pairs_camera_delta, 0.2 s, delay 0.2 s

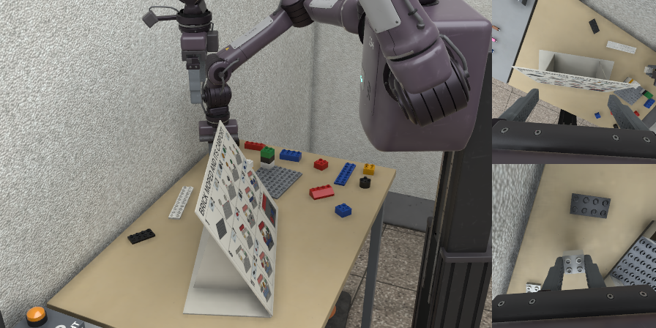R -79 -13 1778, 1 87 49, 100 -5 7, 31. L -98 -161 1237, 2 88 48, 1 -48 88, 110. Base. Camera 902, -1 -87 -48

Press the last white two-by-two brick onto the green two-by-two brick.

R: position x=+63 y=-41 z=-4 rotation rx=+0.1 ry=+13.6 rz=+7.2 grip=-31 | L: position x=+1 y=-1 z=+0 rotation rx=+0.0 ry=+0.0 rz=+0.1 | base forward=+0 left=+0 turn_left=+0.0
